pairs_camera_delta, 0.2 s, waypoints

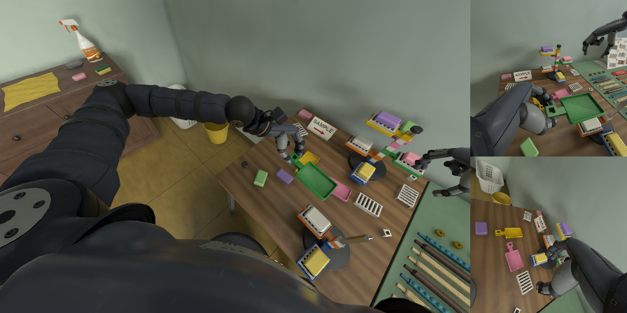R 498 56 400, 0 53 85, 5 -84 53, 58, tips 15 10 124, 24 83 125, 6 83 125, -10 40 66, -22 39 60. L 177 0 475, 40 83 39, -76 54 -35, 20, tips 15 -28 124, 24 -63 125, 7 -63 125, -10 -43 56, -22 -42 51. Base. Head 18 57. Camera 1467, 0 -54 -84

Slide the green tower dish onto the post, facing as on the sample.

R: position x=+0 y=+0 z=+0 rotation rx=+0.0 ry=+0.0 rz=+0.0 grip=+1 thumb thumb_x=+0 thumb_y=+0 thumb_z=+0 index index_x=+0 index_y=+0 index_z=+0 middle middle_x=+0 middle_y=+0 middle_z=+0 ring ring_x=+0 ring_y=+0 ring_z=+0 little little_x=+0 little_y=+0 little_z=+0 | L: position x=+43 y=+21 z=-42 rotation rx=+0.0 ry=+0.5 rz=+0.3 grip=-15 thumb thumb_x=+4 thumb_y=-30 thumb_z=-11 index index_x=-3 index_y=+15 index_z=-6 middle middle_x=-2 middle_y=+14 middle_z=-6 ring ring_x=+0 ring_y=+1 ring_z=+0 little little_x=+1 little_y=+1 little_z=+1 | base forward=+0 left=+0 turn_left=+0.0
